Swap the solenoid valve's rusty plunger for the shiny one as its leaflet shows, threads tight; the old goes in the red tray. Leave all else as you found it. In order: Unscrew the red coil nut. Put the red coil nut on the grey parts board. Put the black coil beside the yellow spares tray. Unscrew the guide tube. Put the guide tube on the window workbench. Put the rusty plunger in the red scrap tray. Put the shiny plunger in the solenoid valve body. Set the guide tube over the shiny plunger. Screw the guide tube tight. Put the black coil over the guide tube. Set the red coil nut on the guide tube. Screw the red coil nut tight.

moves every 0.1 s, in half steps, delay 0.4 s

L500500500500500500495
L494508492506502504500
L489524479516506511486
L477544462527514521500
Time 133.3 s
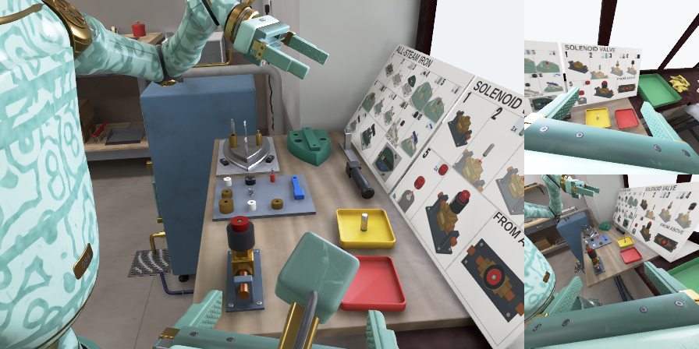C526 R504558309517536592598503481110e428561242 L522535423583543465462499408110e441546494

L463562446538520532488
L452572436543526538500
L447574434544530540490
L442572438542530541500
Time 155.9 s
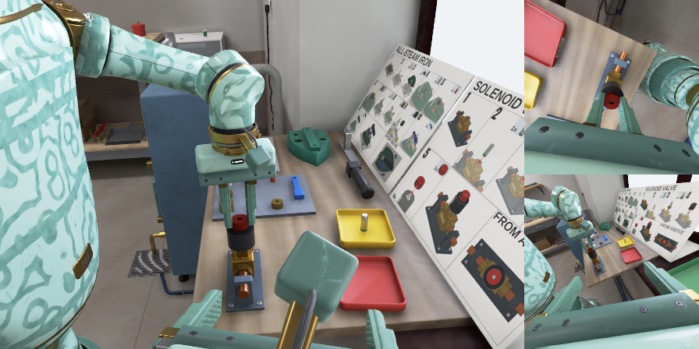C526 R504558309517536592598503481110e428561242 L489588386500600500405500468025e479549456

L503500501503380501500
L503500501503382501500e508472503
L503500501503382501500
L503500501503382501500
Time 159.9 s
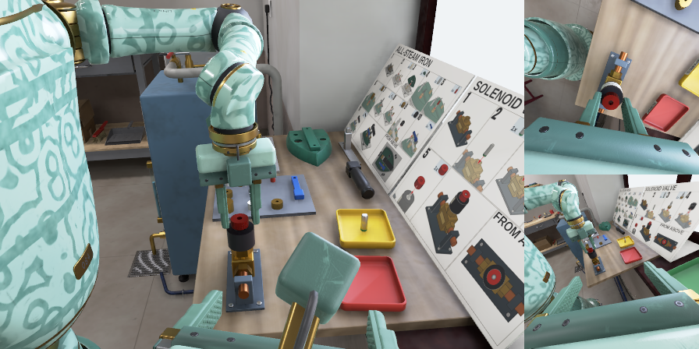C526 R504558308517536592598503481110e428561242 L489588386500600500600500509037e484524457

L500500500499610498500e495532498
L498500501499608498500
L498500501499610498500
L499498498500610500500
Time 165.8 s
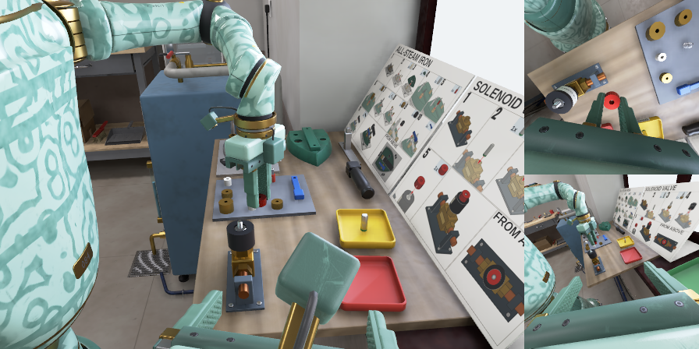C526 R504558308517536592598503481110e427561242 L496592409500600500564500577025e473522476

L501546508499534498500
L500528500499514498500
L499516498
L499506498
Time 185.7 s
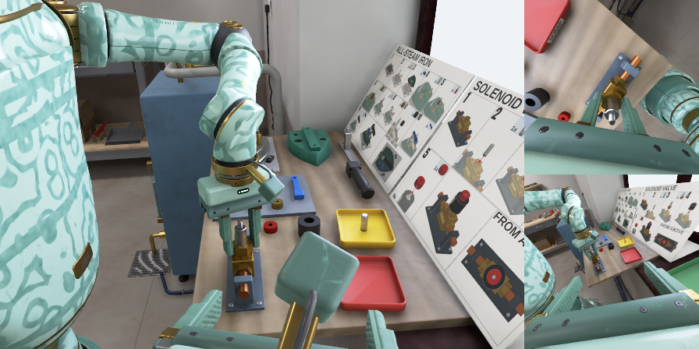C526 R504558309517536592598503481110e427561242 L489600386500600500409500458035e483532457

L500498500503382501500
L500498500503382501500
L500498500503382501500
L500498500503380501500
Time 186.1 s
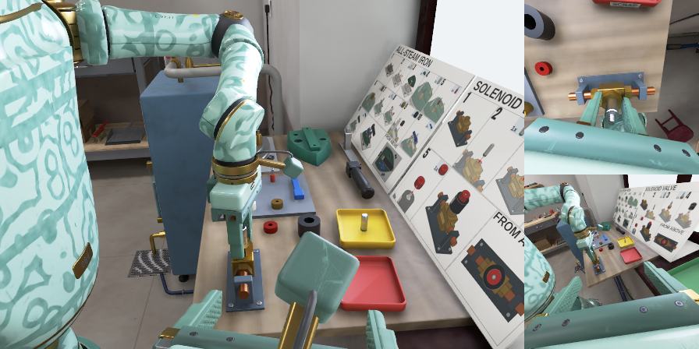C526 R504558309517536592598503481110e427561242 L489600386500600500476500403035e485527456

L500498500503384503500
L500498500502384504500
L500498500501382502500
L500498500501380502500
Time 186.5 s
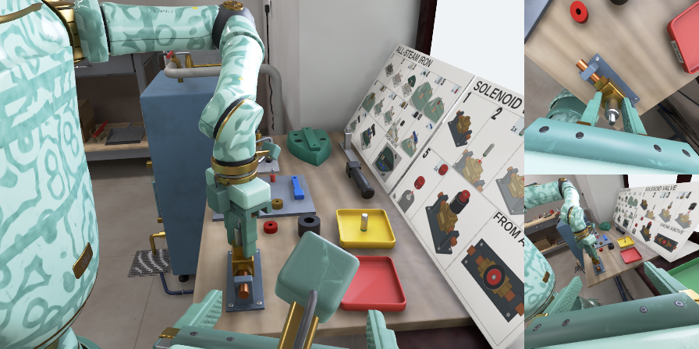C526 R504558309517536592598503481110e427561242 L489600386501600499569499428035e485523454

L500498500502380504500
L500498500502382504500
L500498500501380502500e501486493
L500498500501380502500
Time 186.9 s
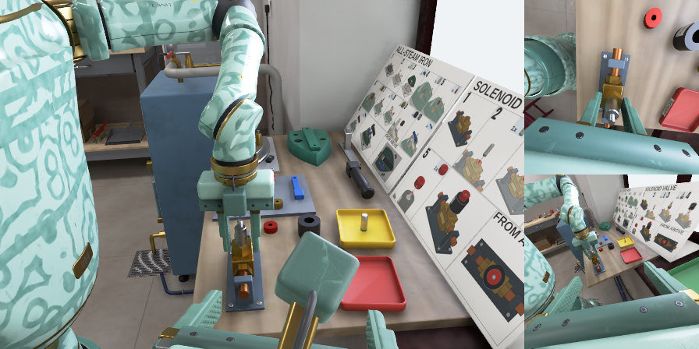C526 R504558309517536592598503481110e427561242 L489600386501600500600499507035e486518453

L500498500501380502500
L500498500500382500500
L500500500500380500500
L501500502501388502500
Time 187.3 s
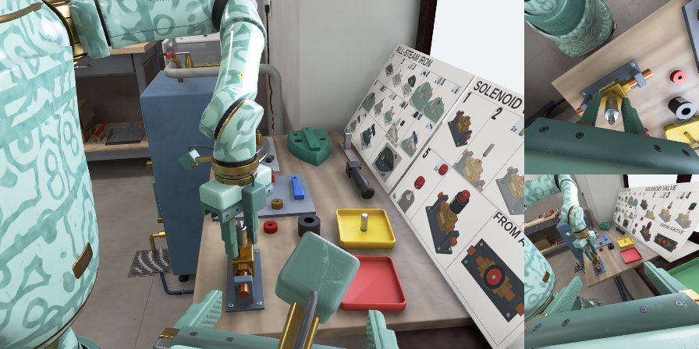C526 R504558309517536592598503481110e427561242 L489600386500600500556500583035e487514450

L501500502503414501500
L501500502502448499500
L500500500502476499500
hold
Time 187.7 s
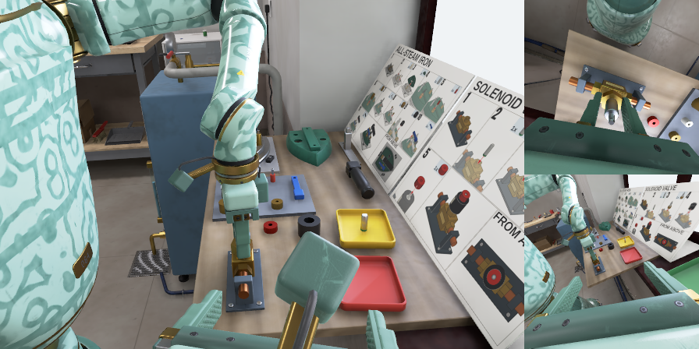C526 R504558309517536592598503481110e427561242 L489600386500600500472500596035e487509448

L500500500500498500500
hold
L501500502500500500510
hold
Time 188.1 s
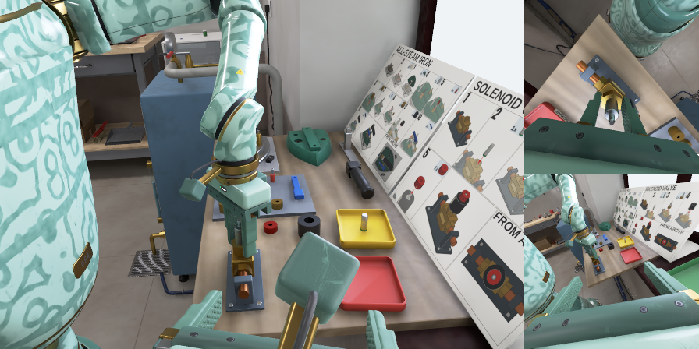C526 R504558309517536592598503481110e427561242 L489600386500600500441500581035e487507447

hold
hold
L497498499500508500500
L497498499500550500500
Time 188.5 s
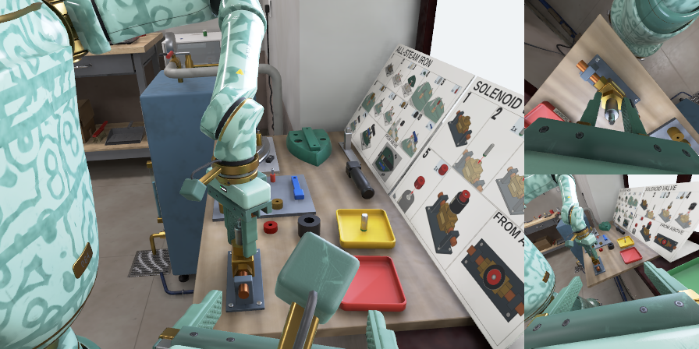C526 R504558309517536592598503481110e427561242 L489600386500600500440500580045e487507447

L498500501500594500500
L500500500500614500500
L500498500499618498500
L498498501497620499500
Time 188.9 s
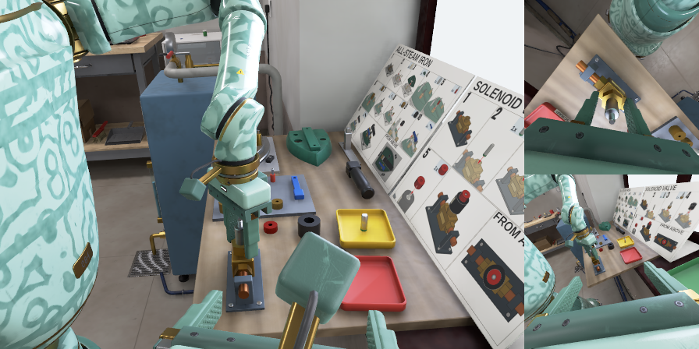C526 R504558309517536592598503481110e427561242 L489600386500600500446500584045e487507447

L498500501500618500500
L500500500500618500500
L499500498499618498500
L498500501499620498500
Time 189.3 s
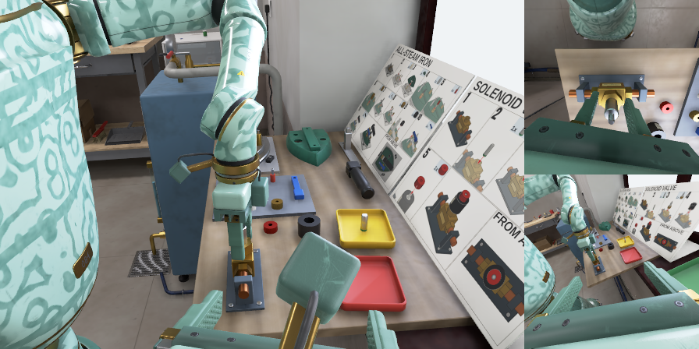C526 R504558309517536592598503481110e427561242 L489600386500600500528500596045e487511449

L498500501500618500500
L500500500498616501500
L500498500497618499500
L500498500499618498500
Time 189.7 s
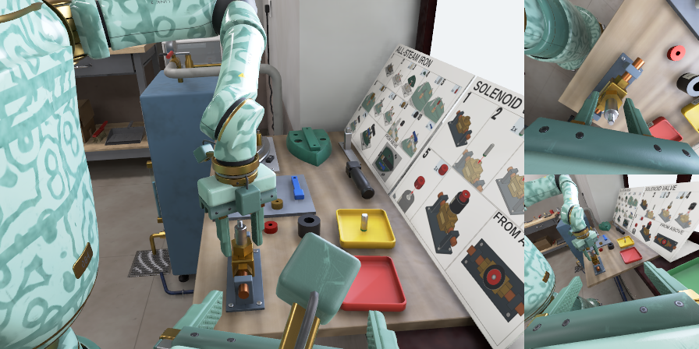C526 R504558309517536592598503481110e427561242 L489600386500600500592500538045e487516451

L498500501499618498500
L500500500499618498500
L498500501500618500500
L499498498498618501500
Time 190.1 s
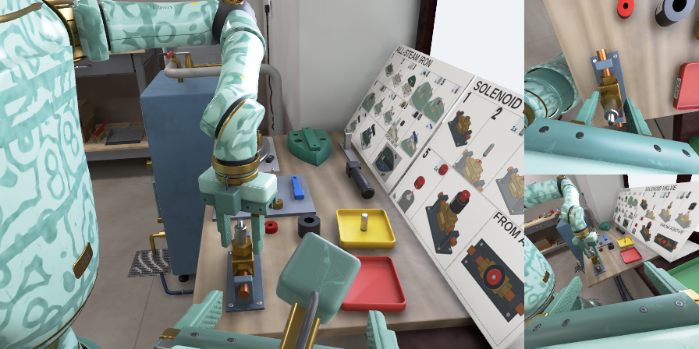C526 R504558309517536592598503481110e427561242 L489600386500600500588500452045e486520454

L499500498497618499500
L500500500497620499500
L498500501499620498500
L498498501499616498500
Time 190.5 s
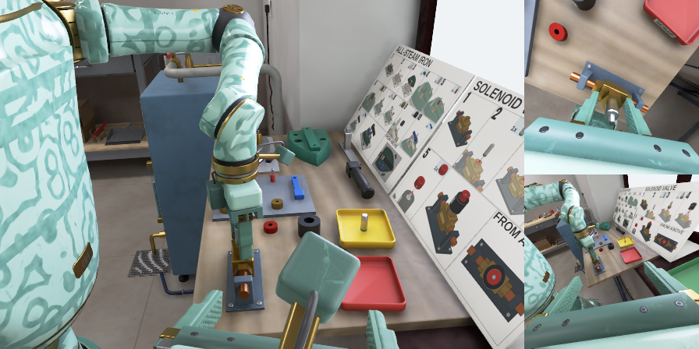C526 R504558309517536592598503481110e427561242 L489600386500600500519500402045e485524455

L500498500497618499500
L500500500498620501500
L498500501499614498500
L498500501499586498500
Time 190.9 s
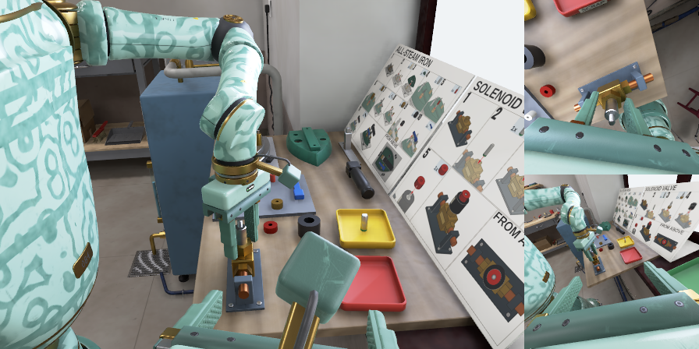C526 R504558309517536592598503481110e427561242 L489600386500600500435500424045e484529456

L500500500500554500460
L500500500500526500460
L500500500500508500460
hold
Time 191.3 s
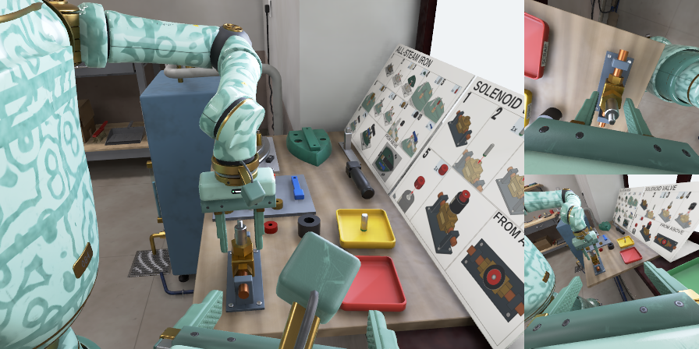C526 R504558309517536592598503481110e427561242 L489600386500600500400500498045e483533457

L500498500500490500500
L500498500500448500500
L500498500500406500500
L500498500500386500500
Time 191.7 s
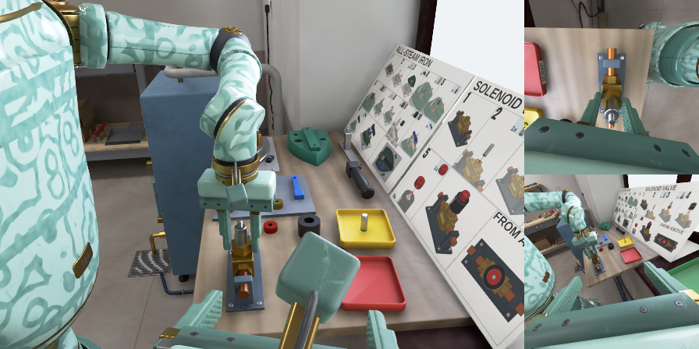C526 R504558309517536592598503481110e427561242 L489600386500600500401500516035e483534457

L500498500501380502500
L500498500501380502500
L500498500503382501500
L500498500503382501500
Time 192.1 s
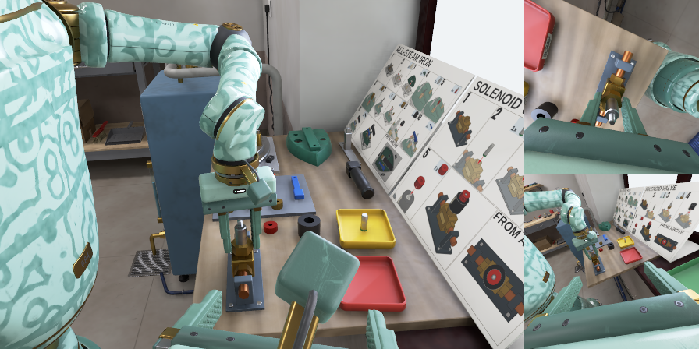C526 R504558309517536592598503481110e427561242 L489600386500600500405500469035e483532457

L500498500501382502500
L500500500503382501500
L500500500503382501500
L501500502503382501500
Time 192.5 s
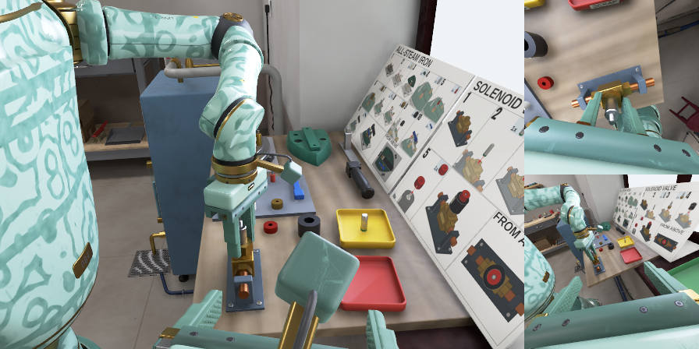C526 R504558309517536592598503481110e427561242 L489600386500600500465500406035e484528456

L501500502503382501500
L501500502503382501500
L501500502503382503500
L501500502503382503500
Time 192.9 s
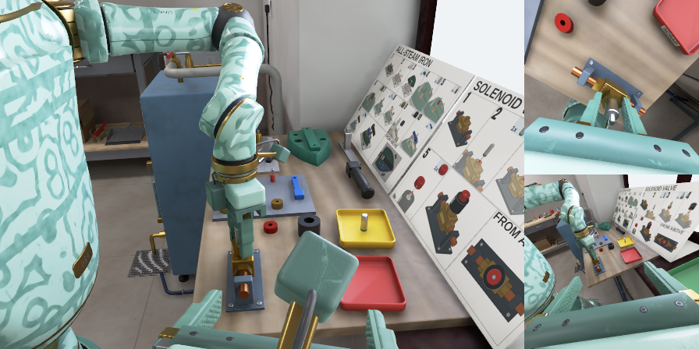C526 R504558309517536592598503481110e427561242 L489600386500600499541499409035e485524455

L501498502502380504500
L499498503501382502500
L499498503501384502500
L499498503502382504500
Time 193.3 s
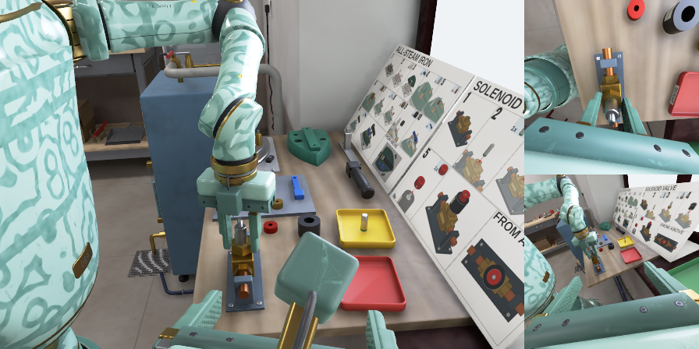C526 R504558309517536592598503481110e427561242 L489600386501600500599499485035e486519453

L499498503502380504500e501484493
L498498501501382502500
L498498501500384500500
L498498501501380502500
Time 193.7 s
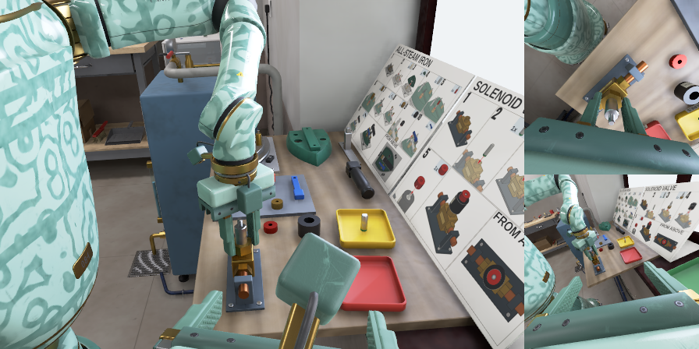C526 R504558308517536592598503481110e427561242 L489599386501600500574499568035e487514451

L498498501501388502500
L498500501502416499500
L498500501503446501500
L498500501501474502500
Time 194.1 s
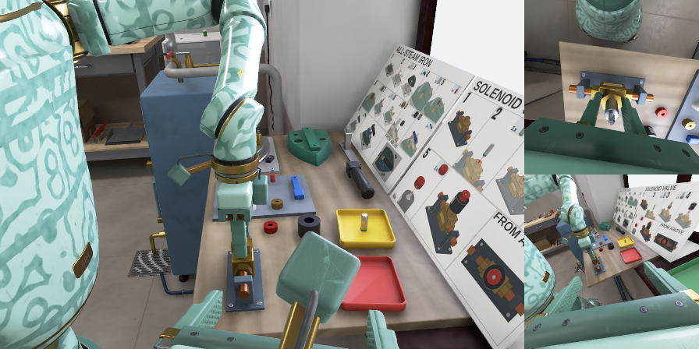C526 R504558309517536592598503481110e427561242 L489599386500600500493500600035e487510449

hold
hold
hold
hold
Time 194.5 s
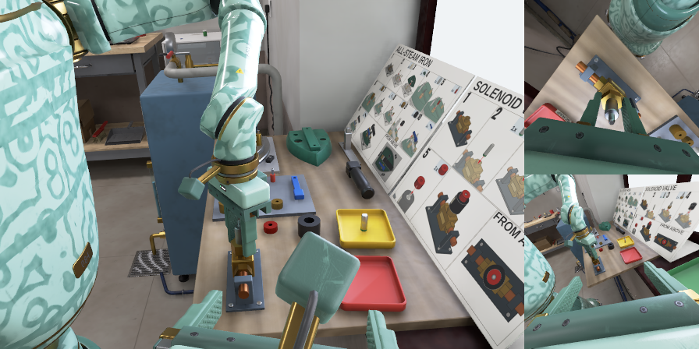C526 R504558309517536592598503481110e427561242 L489599386500600500442500581035e487506447

hold
hold
hold
L498500501500500500510
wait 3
L500500500500526500500
L500500500500574500500
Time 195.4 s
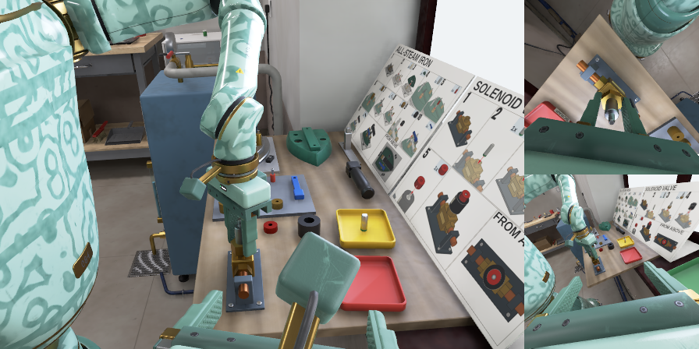C526 R504558309517536592598503481110e427561242 L489599386500600499441501581040e487506447

L500500500500608500500
L500498500500618500500
L498498501499618498500
L498500501497620499500
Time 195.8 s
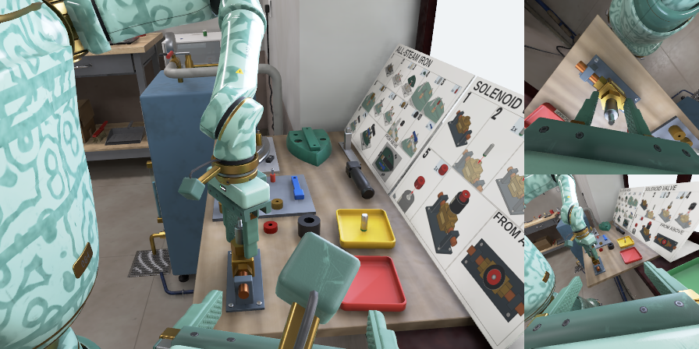C526 R504558309517536592598503481110e427561242 L489599386500600500443500582045e487507447

L500500500500620500500
L500500500500618500500
L499500498497620499500
L500500500497618499500
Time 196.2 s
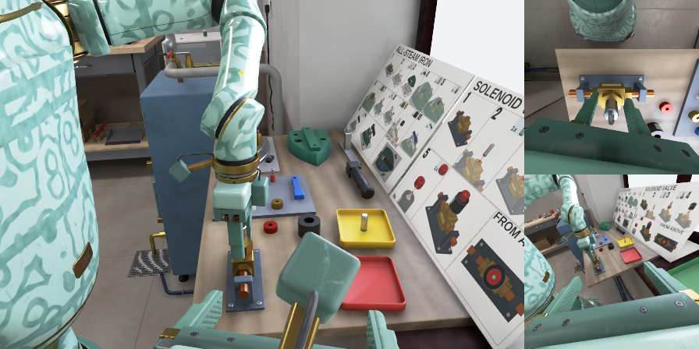C526 R504558309517536592598503481110e427561242 L489599386500600500528500596045e487511449

L498498501499616498500
L498498501499618498500
L498500501499618498500
L500500500499620498500
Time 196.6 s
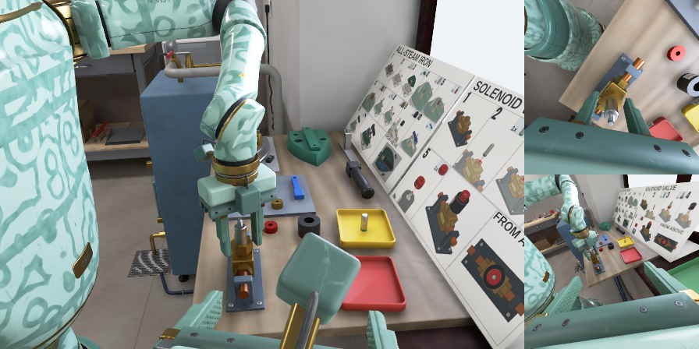C526 R504558308517536592598503481110e427561242 L489600386500600500593500538045e486516452

L500500500500620500500
L500498500500620500500
L498500501497616499500
L500500500497616499500
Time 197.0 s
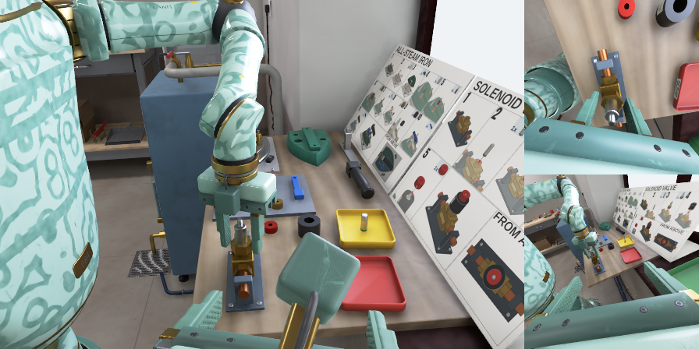C526 R504558309517536592598503481110e427561242 L489599386500600500593500463045e486520454

L499500498499620498500
L497500499499618498500
L498498501497618499500
L499500503498620501500
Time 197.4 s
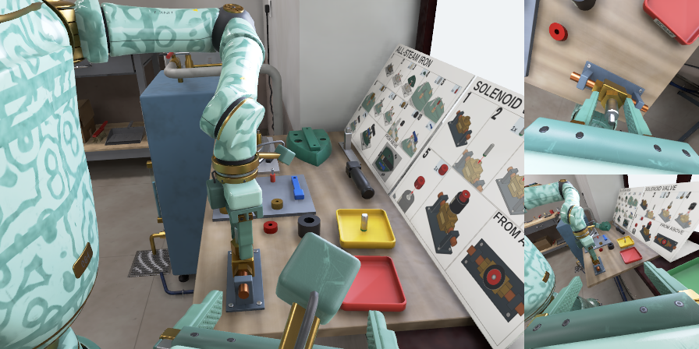C526 R504558308517536592598503481110e427561242 L489599386500600500519500402045e485525455

L500500500499620498500
L499500498499620498500
L500498500500600500500
L498500501498568501500
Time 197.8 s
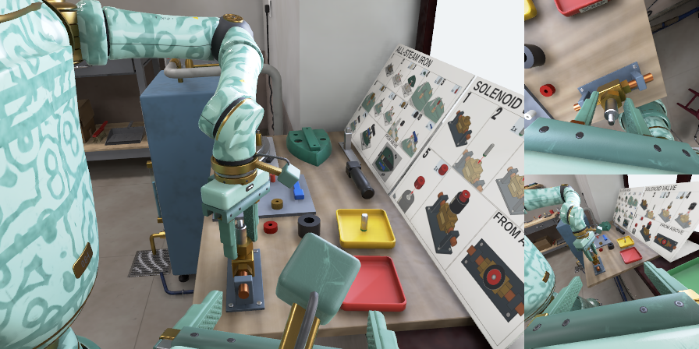C526 R504558308517536592598503481110e427561242 L489600386500600500435500424045e484529456

L500500500498538501460
L500500500500516500460
L500498500500502500460
L498498501499500498490
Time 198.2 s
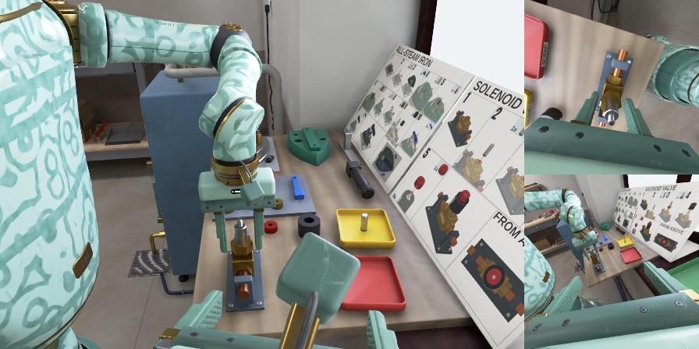C526 R504558309517536592598503481110e427561242 L489600386500600500400500498045e483533456

L498498501500472500490
L498498501500426500490
L498498501502392499500
L500498500503382501500
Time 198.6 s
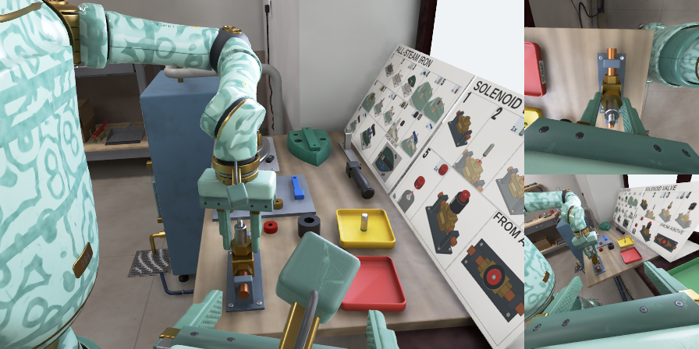C526 R504558309517536592598503481110e427561242 L489600386499600500401499515035e483534457

L500498500503384501500
L500498500503382501500
L500498500501382502500
L500498500503382501500
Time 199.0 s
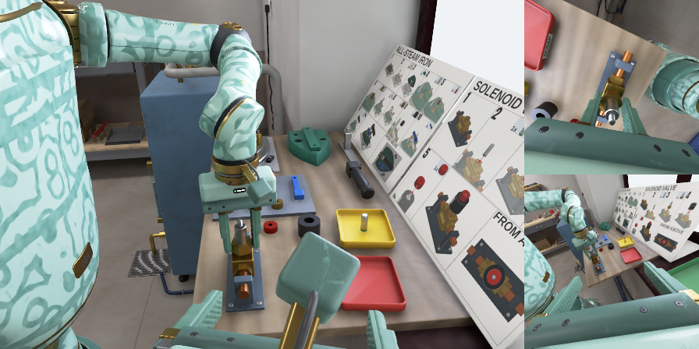C526 R504558309517536592598503481110e427561242 L489600386500600499402500479035e483532457

L500498500503382501500
L500498500503382501500
L500498500503382501500
L498498501503382501500
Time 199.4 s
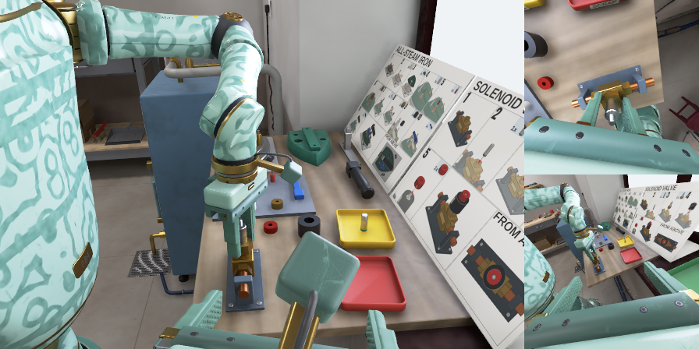C526 R504558309517536592598503481110e427561242 L489599386500600500465500406035e484527456

L499500503503380501500e504484494
L499500503503382503500
L499498503503380503500
L499498503502382504500
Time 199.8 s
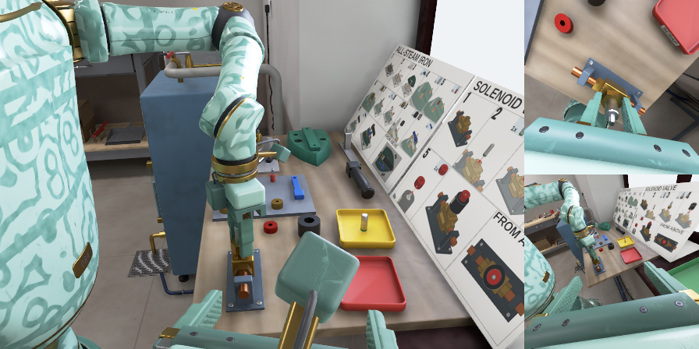C526 R504558309517536592598503481110e427561242 L489599386500600499550499414035e485523455

L498498501502382504500
L498498501502382504500
L498498501501382502500
L498500501501382502500
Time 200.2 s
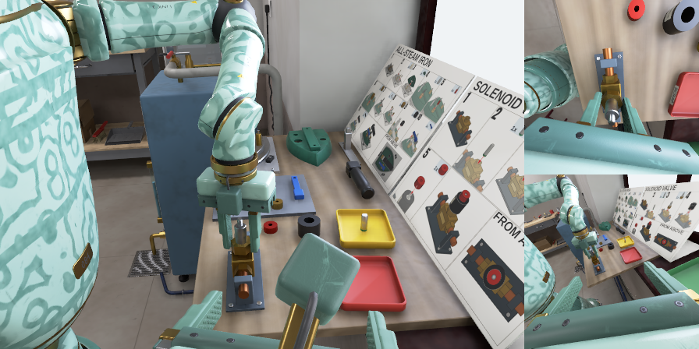C526 R504558308517536592598503481110e427561242 L489599386501600500599499485035e486519453

L498500501501380502500
L498500501501382502500
L498500501501382502500
L498500501501382502500
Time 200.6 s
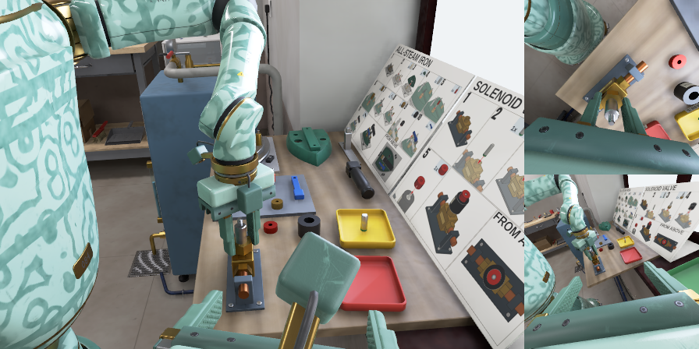C526 R504558309517536592598503481110e427561242 L489599386501600500574499568035e487514451

L498500501501398502500
L498500501501430502500
L498500501500462500500
L498500501502486499500
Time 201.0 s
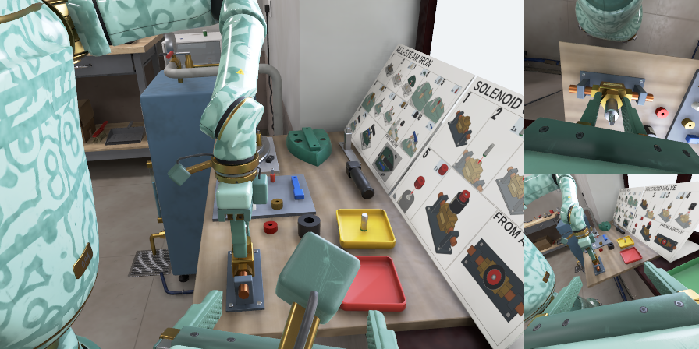C526 R504558309517536592598503481110e428561242 L489599386500600500494500600035e487509448

hold
hold
L498500501501500502510
hold
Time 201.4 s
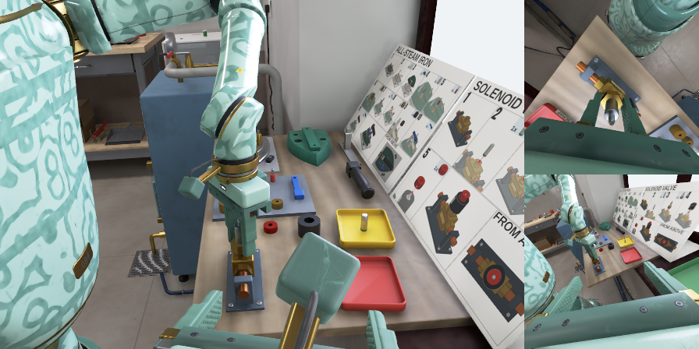C526 R504558309517536592598503481110e427561242 L489599386500600499442501581035e487506447

hold
L500498500
L500498500500508500500
L500498500499546498500
